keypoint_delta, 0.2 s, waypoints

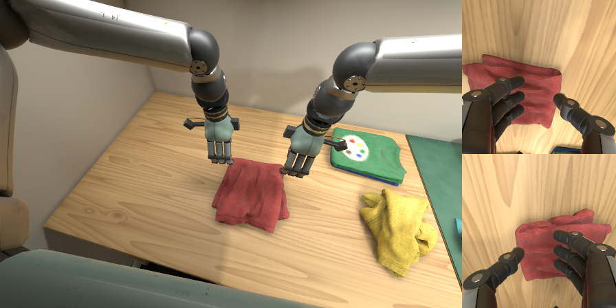R 175 477 339, -13 99 2, -19 -1 -98, 40, tips 0 -29 145, 23 28 147, 0 28 147, -23 28 147. L -16 476 379, 14 99 -2, 19 0 98, 39, tips 0 29 145, 23 -28 147, 0 -28 147, -23 -28 147. Base. Head 10 52. Camera 599, 0 79 61, 100 0 0

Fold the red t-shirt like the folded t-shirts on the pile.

R500501502t500501500i500500500m500499500r500499500 L500501502499500495501500503i500501500m500500500r500501500 B482499500
